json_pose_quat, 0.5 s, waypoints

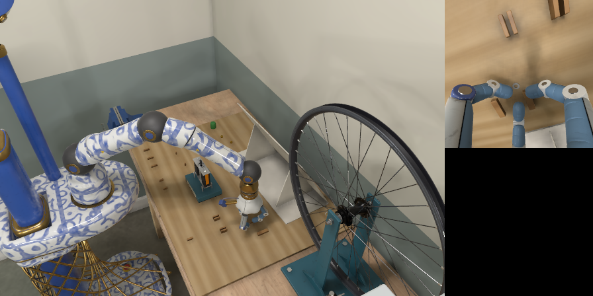R 532 -344 32, -1 0 -100, 76 65 -1, 22, tips 0 -19 133, 16 10 133, -16 9 133. Base. Camera 127 -1099 1140, 29 69 -66, 90 -42 -4
{"arm": {"position": [0.532, -0.344, 0.032], "rotation": [0.003, -0.419, -0.908, 0.002], "gripper": 0.022, "thumb": [0.000, -0.019, 0.133], "index": [0.016, 0.010, 0.133], "middle": [-0.016, 0.009, 0.133]}, "base": [0.000, 0.000, 0.000]}

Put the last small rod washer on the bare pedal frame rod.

{"arm": {"position": [0.528, -0.348, 0.010], "rotation": [0.002, -0.415, -0.910, 0.005], "index": [0.017, 0.010, 0.133]}}
